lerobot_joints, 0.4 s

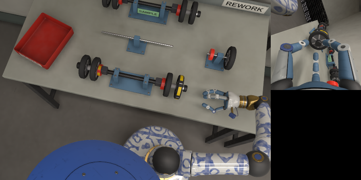R joints -93 -75 -118 88 7 96 -62, 381 -152 104, -5 99 -13, 82 11 56, 45, tips 0 -31 147, 26 15 147, -26 15 146. Torso joints 440. Base. Camera -12 115 1293, 30 5 -95, 19 -98 0
{"j1.pos": -92.6, "j2.pos": -74.7, "j3.pos": -118.3, "j4.pos": 88.1, "j5.pos": 6.8, "j6.pos": 95.8, "j7.pos": -62.0, "grip.pos": 31, "thumb_x.pos": 0.0, "thumb_y.pos": -30.5, "thumb_z.pos": 146.6, "index_x.pos": 26.2, "index_y.pos": 15.2, "index_z.pos": 146.5, "middle_x.pos": -26.1, "middle_y.pos": 15.0, "middle_z.pos": 146.4, "t1.pos": 440.2, "forward.pos": 0.0, "left.pos": 0.0, "turn_left.pos": 0.0}

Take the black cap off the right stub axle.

{"j1.pos": -97.4, "j2.pos": -76.9, "j3.pos": -123.3, "j4.pos": 90.3, "j5.pos": 15.7, "j6.pos": 89.4, "j7.pos": -62.2, "grip.pos": 32, "thumb_x.pos": 0.0, "thumb_y.pos": -30.5, "thumb_z.pos": 146.6, "index_x.pos": 26.3, "index_y.pos": 15.5, "index_z.pos": 147.1, "middle_x.pos": -26.2, "middle_y.pos": 15.3, "middle_z.pos": 146.8, "t1.pos": 440.0, "forward.pos": 0.0, "left.pos": 0.0, "turn_left.pos": 0.0}
